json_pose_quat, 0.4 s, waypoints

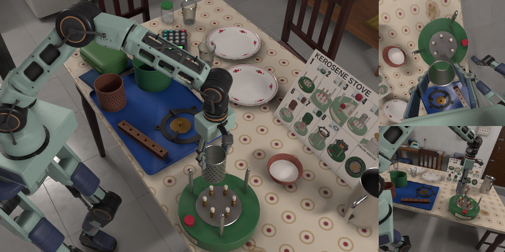R 589 153 1004, 0 0 -100, -53 -85 0, 71. Base. Camera 803 -515 1958, -26 60 -76, 93 38 -2
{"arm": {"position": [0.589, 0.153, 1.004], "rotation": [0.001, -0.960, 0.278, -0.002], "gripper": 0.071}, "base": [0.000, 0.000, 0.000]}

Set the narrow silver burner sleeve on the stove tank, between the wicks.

{"arm": {"position": [0.629, 0.102, 0.983], "rotation": [0.000, -0.978, 0.207, -0.005], "gripper": 0.064}}
